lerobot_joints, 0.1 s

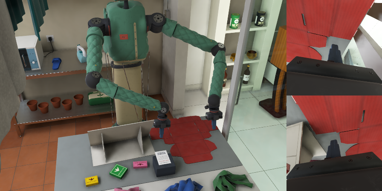R joints 73 11 -106 81 58 -71 81, 800 106 825, 26 -10 -96, 1 99 -11, 0. L joints 51 60 -75 89 62 -57 34, 797 502 824, 26 0 -97, -1 100 0, 0. Torso joints 844. Base. Camera 2221 -292 2138, -82 16 -55, 20 98 -2
{"right_j1.pos": 72.7, "right_j2.pos": 11.2, "right_j3.pos": -106.3, "right_j4.pos": 80.7, "right_j5.pos": 57.7, "right_j6.pos": -71.0, "right_j7.pos": 80.5, "right_grip.pos": 0, "left_j1.pos": 51.1, "left_j2.pos": 60.3, "left_j3.pos": -75.3, "left_j4.pos": 88.7, "left_j5.pos": 61.9, "left_j6.pos": -56.9, "left_j7.pos": 33.8, "left_grip.pos": 0, "t1.pos": 844.4, "forward.pos": 0.0, "left.pos": 0.0, "turn_left.pos": 0.0}

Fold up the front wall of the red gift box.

{"right_j1.pos": 72.4, "right_j2.pos": 11.2, "right_j3.pos": -106.3, "right_j4.pos": 80.5, "right_j5.pos": 57.5, "right_j6.pos": -70.8, "right_j7.pos": 80.5, "right_grip.pos": 0, "left_j1.pos": 51.0, "left_j2.pos": 60.1, "left_j3.pos": -75.4, "left_j4.pos": 88.4, "left_j5.pos": 61.8, "left_j6.pos": -56.8, "left_j7.pos": 33.9, "left_grip.pos": 0, "t1.pos": 844.3, "forward.pos": 0.1, "left.pos": 0.0, "turn_left.pos": 0.0}
